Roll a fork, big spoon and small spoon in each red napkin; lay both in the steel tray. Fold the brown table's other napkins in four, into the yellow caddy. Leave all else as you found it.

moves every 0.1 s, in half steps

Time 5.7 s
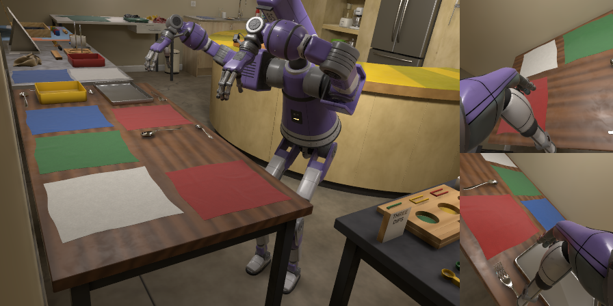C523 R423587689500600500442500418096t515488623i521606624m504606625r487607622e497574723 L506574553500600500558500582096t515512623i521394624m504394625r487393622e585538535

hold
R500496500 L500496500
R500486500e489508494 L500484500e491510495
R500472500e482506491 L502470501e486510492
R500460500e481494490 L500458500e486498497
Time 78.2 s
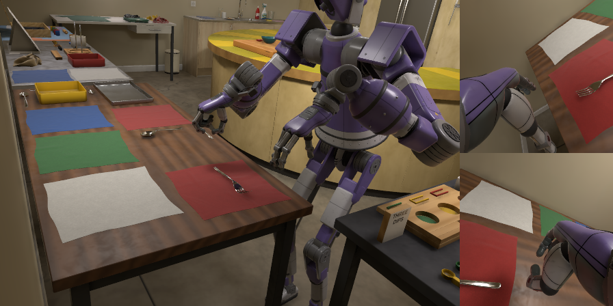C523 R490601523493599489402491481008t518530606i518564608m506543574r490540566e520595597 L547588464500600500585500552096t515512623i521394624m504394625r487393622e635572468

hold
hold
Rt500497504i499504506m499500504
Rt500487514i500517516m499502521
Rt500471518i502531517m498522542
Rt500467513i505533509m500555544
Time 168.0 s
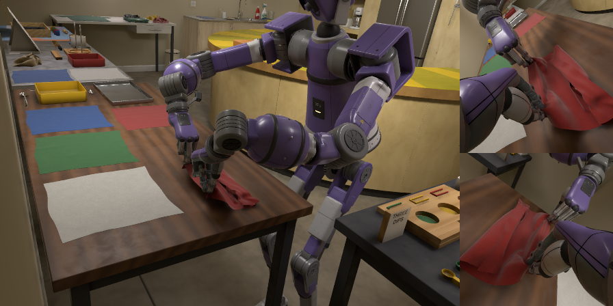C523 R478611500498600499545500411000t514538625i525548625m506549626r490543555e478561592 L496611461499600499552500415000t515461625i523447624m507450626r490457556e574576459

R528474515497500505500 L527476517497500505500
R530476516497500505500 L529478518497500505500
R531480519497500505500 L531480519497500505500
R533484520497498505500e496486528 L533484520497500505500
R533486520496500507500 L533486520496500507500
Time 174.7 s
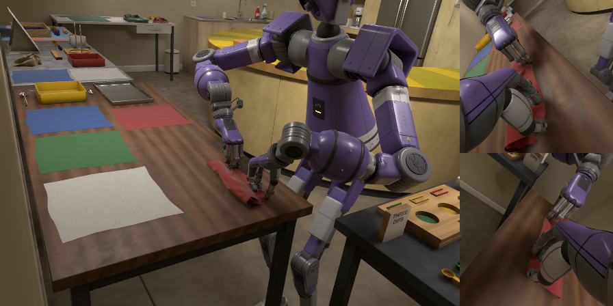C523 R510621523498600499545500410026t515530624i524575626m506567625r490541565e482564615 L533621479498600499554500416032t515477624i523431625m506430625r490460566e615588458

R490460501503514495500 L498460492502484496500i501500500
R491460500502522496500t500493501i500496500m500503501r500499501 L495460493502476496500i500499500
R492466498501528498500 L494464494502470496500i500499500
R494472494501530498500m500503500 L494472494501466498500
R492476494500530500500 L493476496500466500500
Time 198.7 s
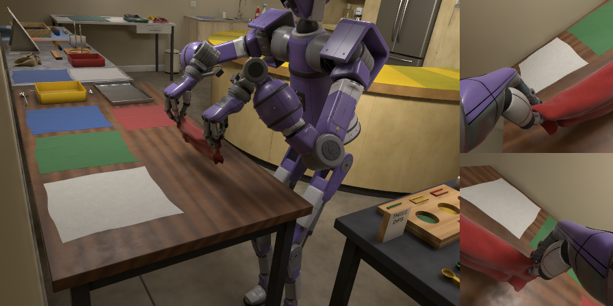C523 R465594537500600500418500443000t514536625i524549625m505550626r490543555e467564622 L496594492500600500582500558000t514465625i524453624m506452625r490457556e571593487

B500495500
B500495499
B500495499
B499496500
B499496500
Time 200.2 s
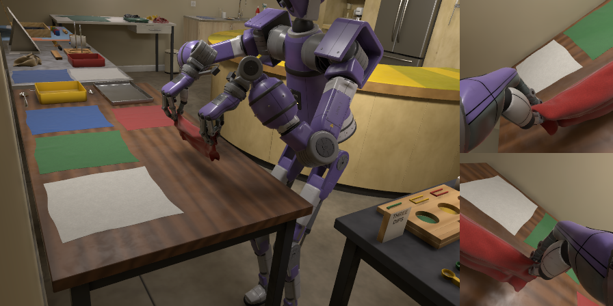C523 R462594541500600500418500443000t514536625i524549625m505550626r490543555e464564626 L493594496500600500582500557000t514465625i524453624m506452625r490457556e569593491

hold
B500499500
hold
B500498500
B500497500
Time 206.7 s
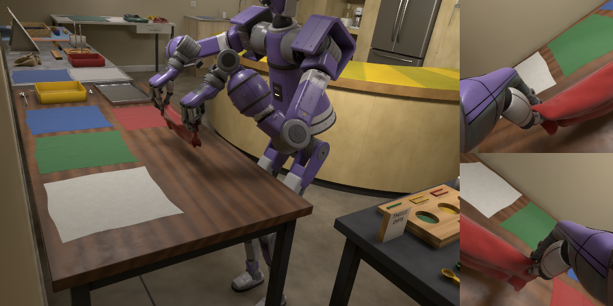C523 R447594563500600500417500444000t514536625i524549625m505550626r490543555e450564649 L478594518500600500582500557000t514465625i524453624m506452625r490457556e553593513

B500497500
B500497500
hold
B500498500
hold
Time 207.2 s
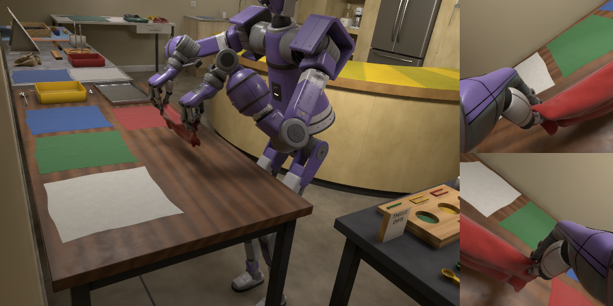C523 R446594564500600500417500444000t514536625i524549625m505550626r490543555e449564650 L477594519500600500582500557000t514465625i524453624m506452625r490457556e552593514

B500498500
hold
hold
hold
hold
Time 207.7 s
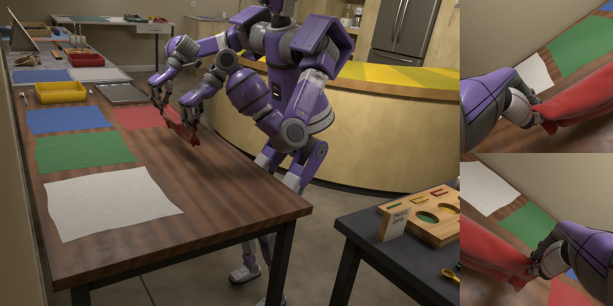C523 R446594565500600500417500444000t514536625i524549625m505550626r490543555e449564650 L477594520500600500582500557000t514465625i524453624m506452625r490457556e552593514

B500499500
B500498500
B500498500
B500498499
B500497499
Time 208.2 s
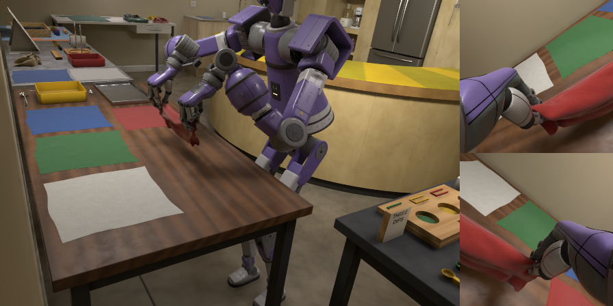C523 R446594566500600500417500444000t514536625i524549625m505550626r490543555e449564651 L476594521500600500582500557000t514465625i524453624m506452625r490457556e551593515

B500497500
B500496500
B500496500
B500496500
B500496500
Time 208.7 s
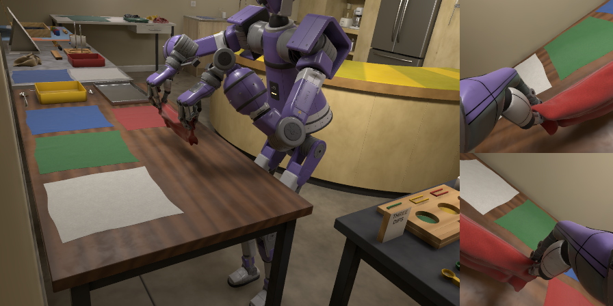C523 R444594567500600500417500444000t514536625i524549625m505550626r490543555e447564653 L475594522500600500582500557000t514465625i524453624m506452625r490457556e550593517

B499495500
B499495500
B500495500
B500495499
B500494499
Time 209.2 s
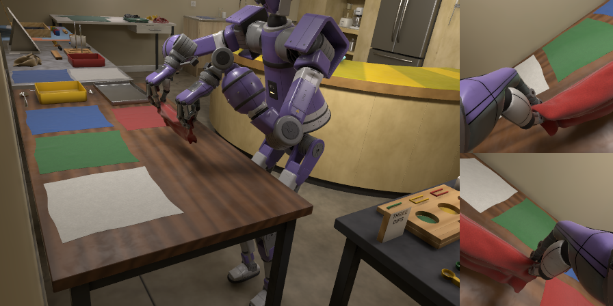C523 R443594570500600500417500444000t514536625i524549625m505550626r490543555e446564655 L474594525500600500583500556000t514465625i524453624m506452625r490457556e549593519

B500494500
B500494500
B500495500
B500495500
B500495500
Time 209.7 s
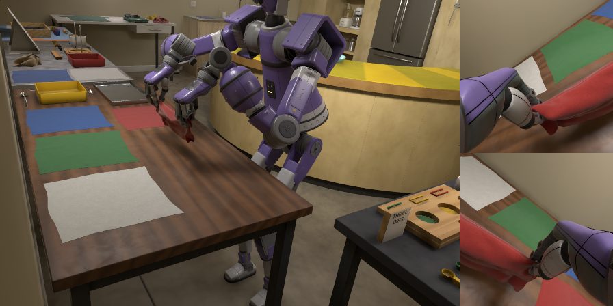C523 R441594572500600500417500444000t514536625i524549625m505550626r490543555e444564658 L472594527500600500583500557000t514465625i524453624m506452625r490457556e547593522

B500495499
B500495499
B500495500
B500495500
B500496500
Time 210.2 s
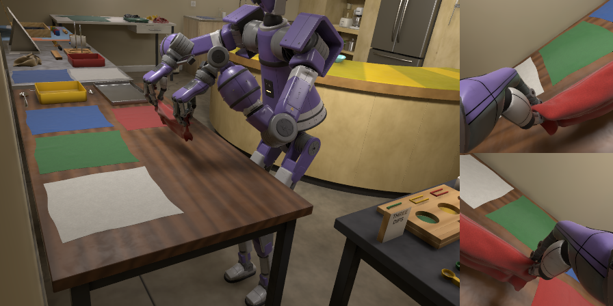C523 R440594575500600500417500444000t514536625i524549625m505550626r490543555e443564660 L470594530500600500583500556000t514465625i524453624m506452625r490457556e545593524

B500496500
B500497500
B500497500
B500497500
B500497500
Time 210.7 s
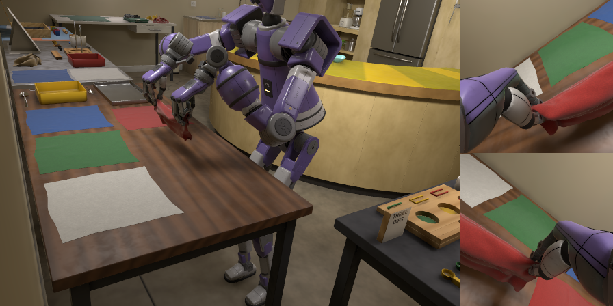C523 R439594576500600500417500444000t514536625i524549625m505550626r490543555e442564662 L469594531500600500583500556000t514465625i524453624m506452625r490457556e544593525

hold
B500498500
hold
hold
hold
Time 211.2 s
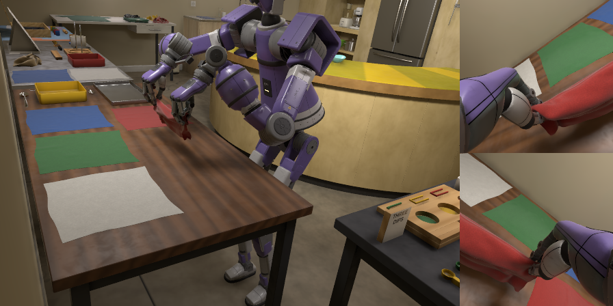C523 R438594577500600500417500444000t514536625i524549625m505550626r490543555e441564662 L469594532500600500583500556000t514465625i524453624m506452625r490457556e544593526

hold
B500499500
hold
B500498499
hold
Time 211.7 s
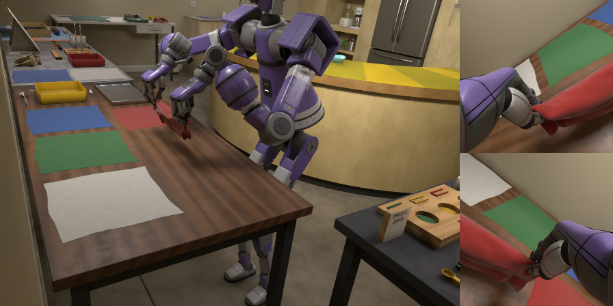C523 R438594578500600500417500444000t514536625i524549625m505550626r490543555e441564663 L468594532500600500583500556000t514465625i524453624m506452625r490457556e544593526

B500498500
B499497500
B499496500
B500496500
B500496500
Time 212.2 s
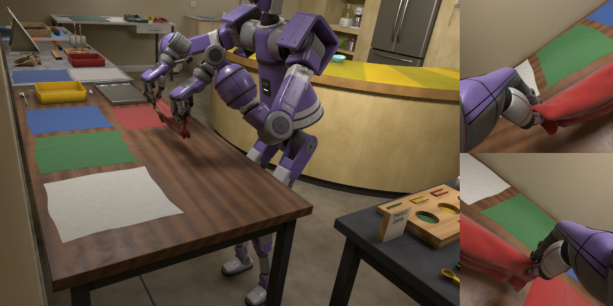C523 R437594579499600500417500444000t514536625i524549625m505550626r490543555e441564664 L468594534500600500583500556000t514465625i524453624m506452625r490457556e543593528

B500496500
B500496500
B500495500
B500495499
B500495499
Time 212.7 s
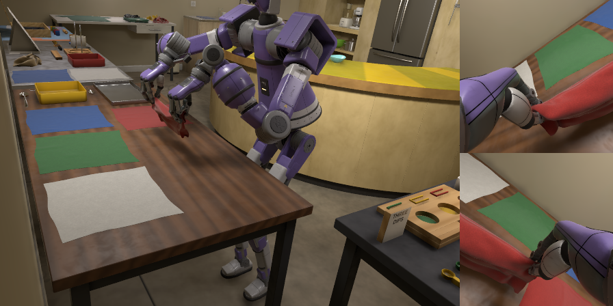C523 R436594581500600500417500444000t514536625i524549625m505550626r490543555e439564667 L466594536500600500583500556000t514465625i524453624m506452625r490457556e541593530

B500495500
B500495500
B500495500
B500494500
B500494500
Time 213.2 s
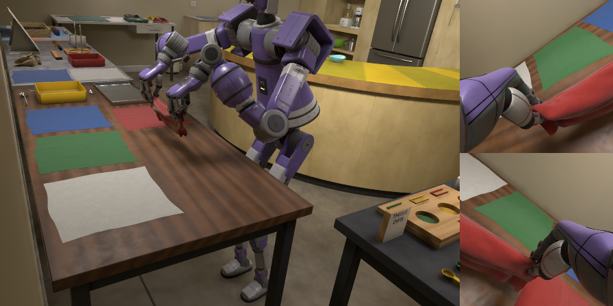C523 R434594584500600500417500444000t514536625i524549625m505550626r490543555e438564669 L465594538500600500583500556000t514465625i524453624m506452625r490457556e540593532

B500495500
B500495499
B500495499
B500495500
B500495500
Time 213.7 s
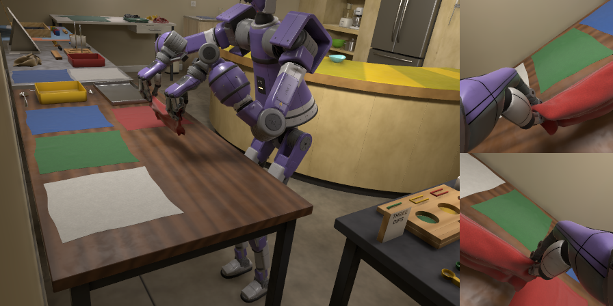C523 R432594586500600500417500445000t514536625i524549625m505550626r490543555e436564671 L463594541500600500583500556000t514465625i524453624m506452625r490457556e538593535

B500495500
B500496500
B499496500
B499497500
B500497500
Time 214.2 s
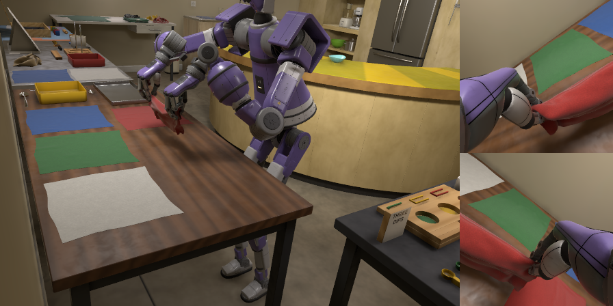C523 R431594588500600500417500445000t514536625i524549625m505550626r490543555e435564673 L462594543500600500583500556000t514465625i524453624m506452625r490457556e537593537

B500497500
B500497500
hold
B500499499
hold
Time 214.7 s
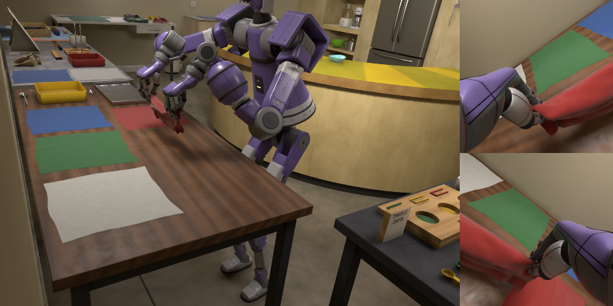C523 R431594589500600500417500445000t514536625i524549625m505550626r490543555e434564675 L461594544500600500583500556000t514465625i524453624m506452625r490457556e536593538

B500499500
hold
hold
hold
B500499500
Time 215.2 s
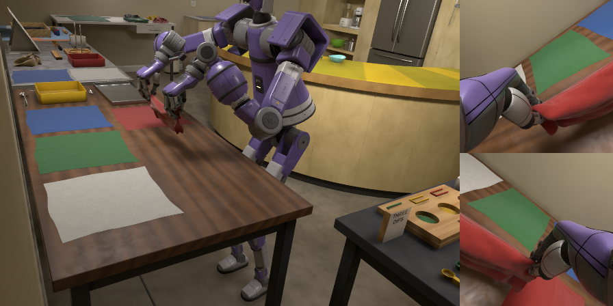C523 R431594589500600500417500445000t514536625i524549625m505550626r490543555e434564675 L461594544500600500583500556000t514465625i524453624m506452625r490457556e536593538

B500498500
B500497500
hold
B500497500
B500497500
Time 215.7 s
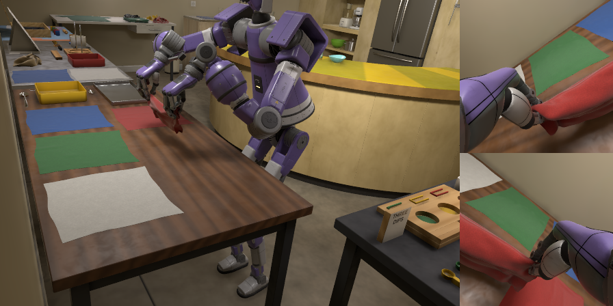C523 R430594590499600500417500445000t514536625i524549625m505550626r490543555e433564676 L460594545500600500583500556000t514465625i524453624m506452625r490457556e535593539

B500496500
B500496499
B500496499
B500496500
B500495500
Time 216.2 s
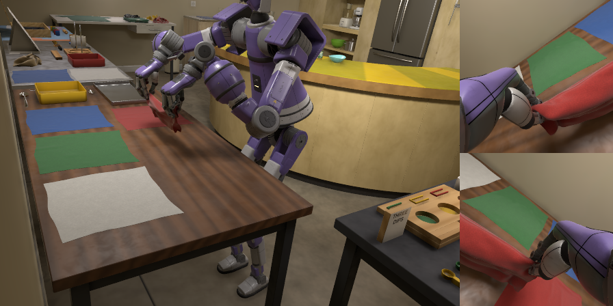C523 R428594592500600500417500445000t514536625i524549625m505550626r490543555e432564678 L459594547500600500583500556000t514465625i524453624m506452625r490457556e534593541

B500495500
B500495500
B500495500
B500494500
B500494499
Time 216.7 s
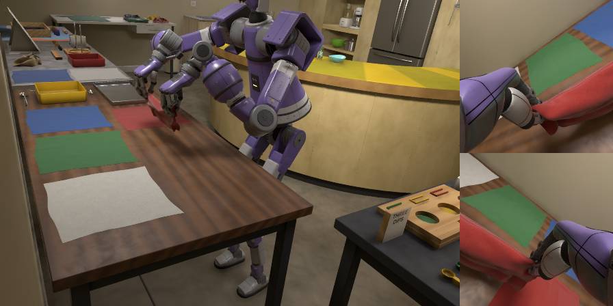C523 R427594595500600500417500445000t514536625i524549625m505550626r490543555e431564680 L457594549500600500583500556000t514465625i524453624m506452625r490457556e532593543

B500495499
B500495500
B500495500
B500495500
B499495500
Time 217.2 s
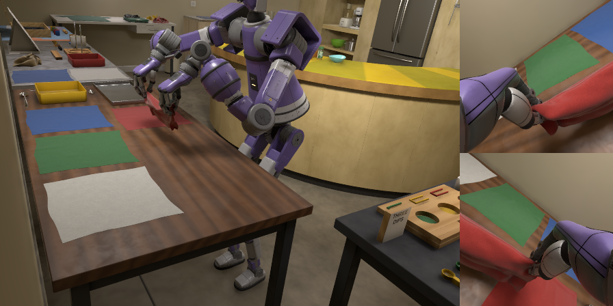C523 R425594597500600500417500445000t514536625i524549625m505550626r490543555e429564683 L455594552500600500583500556000t514465625i524453624m506452625r490457556e531593545

B499495500
B500495500
B500495499
B500496499
B500496500
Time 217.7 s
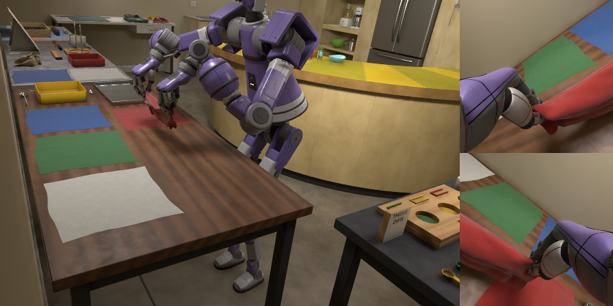C523 R424594600500600500416500445000t514536625i524549625m505550626r490543555e428564685 L454594554500600500583500555000t514465625i524453624m506452625r490457556e529593548

B500496500
B500497500
B500497500
hold
B500498500
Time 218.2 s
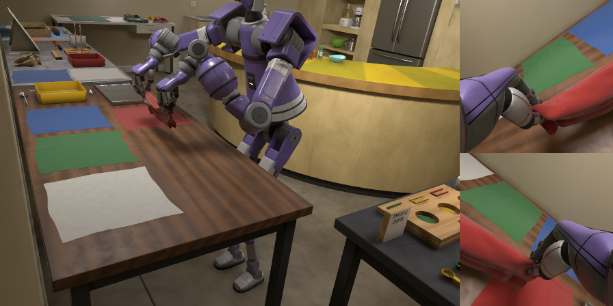C523 R423594601500600500416500445000t514536625i524549625m505550626r490543555e427564686 L453594556500600500583500556000t514465625i524453624m506452625r490457556e528593549

hold
B500499500
hold
hold
B500499500
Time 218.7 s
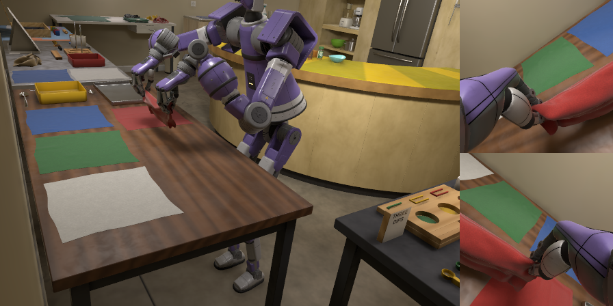C523 R423594601500600500416500445000t514536625i524549625m505550626r490543555e427564687 L453594556500600500583500556000t514465625i524453624m506452625r490457556e528593549

hold
B500499500
B500498500
hold
B500498500
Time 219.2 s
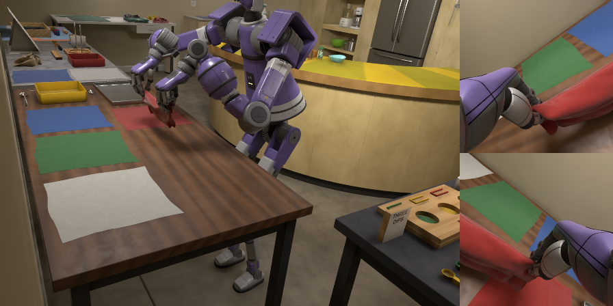C523 R422594602500600500416500445000t514536625i524549625m505550626r490543555e426564687 L453594557500600500583500556000t514465625i524453624m506452625r490457556e528593550

B500497499
B500496499
B500496500
B500496500
B500496500
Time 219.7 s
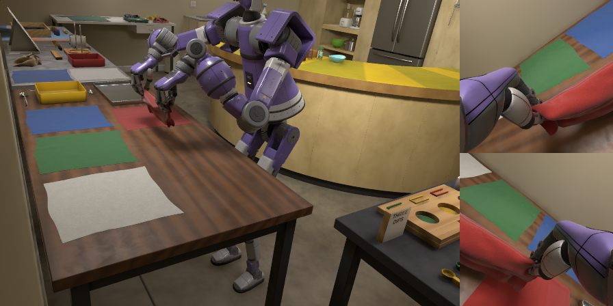C523 R421594604500600500416500445000t514536625i524549625m505550626r490543555e425564689 L451594558500600500583500555000t514465625i524453624m506452625r490457556e526593552

B500496500
B500495500
B500495500
B500495500
B500495499
